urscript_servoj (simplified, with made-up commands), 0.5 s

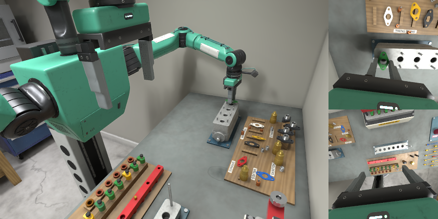R joints 144 40 -110 104 132 -97 59, 465 -186 474, 0 0 -100, 0 -100 0, 110. L joints 114 75 -122 105 94 -79 19, 522 476 135, 1 0 -100, -16 -99 0, 33. Torso joints 630. Base. Camera 674 -411 592, -47 73 -50, 87 49 -9
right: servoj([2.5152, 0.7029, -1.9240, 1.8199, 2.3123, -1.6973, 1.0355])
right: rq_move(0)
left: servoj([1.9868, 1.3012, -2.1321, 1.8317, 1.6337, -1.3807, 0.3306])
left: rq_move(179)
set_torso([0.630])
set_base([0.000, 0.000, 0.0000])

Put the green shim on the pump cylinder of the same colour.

left: servoj([1.9641, 1.2988, -2.1361, 1.8298, 1.6226, -1.3570, 0.3329])
left: rq_move(193)
set_base([0.000, 0.000, -0.0001])
